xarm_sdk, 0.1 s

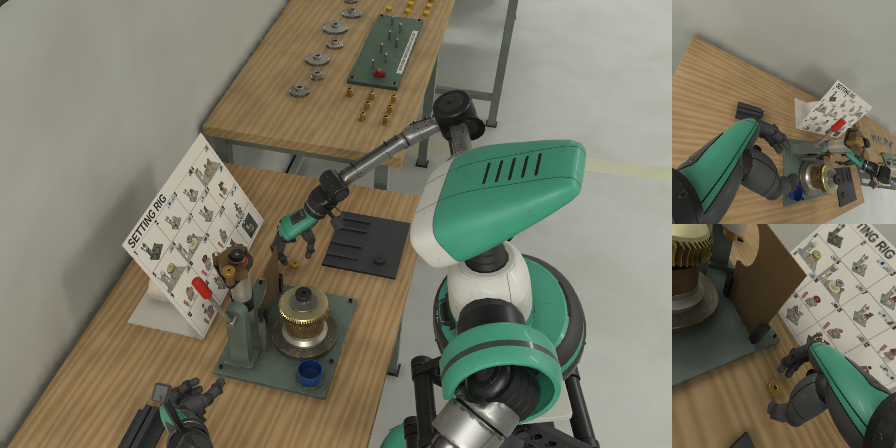R 446 -366 38, 0 0 -100, 96 27 0, 44, tips 15 14 124, 24 73 125, 6 74 125, -10 40 66, -21 39 59. L 562 187 271, -41 -86 -30, -84 22 50, 38, tips 15 -20 124, 23 -73 125, 6 -74 125, -10 -40 66, -21 -39 59. Base. Camera 337 922 1321, 0 -74 -67, -100 -1 1
right.set_servo_cartesian([446.5, -366.1, 38.3, 180.0, -0.2, 105.9])
right.set_gripper_position(391)
right.move_thumb(15.0, 14.2, 124.4)
right.move_index(23.5, 73.3, 125.3)
right.move_middle(6.1, 73.6, 125.1)
right.move_ring(-10.0, 40.5, 65.8)
right.move_little(-21.4, 39.2, 59.2)
left.set_servo_cartesian([562.2, 186.7, 271.1, 120.9, -54.5, -51.3])
left.set_gripper_position(337)
left.move_thumb(14.7, -20.0, 124.4)
left.move_index(23.2, -72.7, 125.4)
left.move_middle(6.4, -73.5, 125.0)
left.move_ring(-9.7, -40.5, 65.9)
left.move_little(-21.4, -38.9, 59.3)
base.move(0.0, 0.0, 0.0)

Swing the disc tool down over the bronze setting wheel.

right.set_servo_cartesian([446.0, -366.8, 36.9, 180.0, -0.1, 105.9])
right.set_gripper_position(345)
right.move_thumb(15.0, 19.2, 124.4)
right.move_index(23.5, 72.6, 125.3)
right.move_middle(6.1, 73.4, 125.1)
right.move_ring(-10.0, 39.5, 66.0)
right.move_little(-20.6, 39.2, 59.3)
left.set_gripper_position(335)
left.move_thumb(14.8, -20.1, 124.4)
left.move_index(22.9, -71.9, 125.3)
left.move_middle(6.3, -72.7, 124.9)
left.move_ring(-9.7, -40.5, 65.4)
left.move_little(-21.2, -38.9, 59.4)
